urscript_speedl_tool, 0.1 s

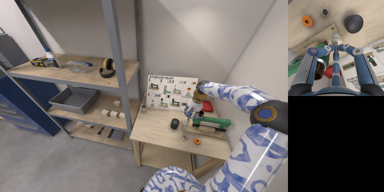R 324 590 449, 0 100 0, -31 0 95, 12, tips 0 -13 146, 12 7 146, -13 8 146. Head 18 42. Camera 732, 0 67 74, 100 0 0

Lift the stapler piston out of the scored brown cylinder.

speedl(in_tool([0.000, 0.000, 0.000, 0.00, 0.00, 0.00]), a=5)
rq_move(210)
set_thumb([0.000, 0.000, 0.000])
set_index([0.000, 0.000, 0.000])
set_middle([0.000, 0.000, 0.000])
set_head([0.00, 0.00])
